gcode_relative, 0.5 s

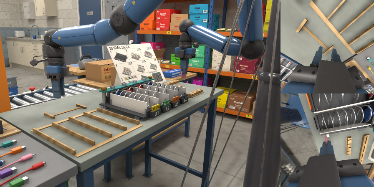R 311 -223 1002, 1 -1 -100, 99 -12 1, 4. L 650 301 950, 0 0 -100, -48 88 1, 33. Base. Camera -141 920 1219, 51 -82 -27, -85 -53 1

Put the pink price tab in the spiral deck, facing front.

T1 G91 G1 X-30.9 Y58.2 Z-50.3 A0.0 B0.2 C-0.2 S0.0
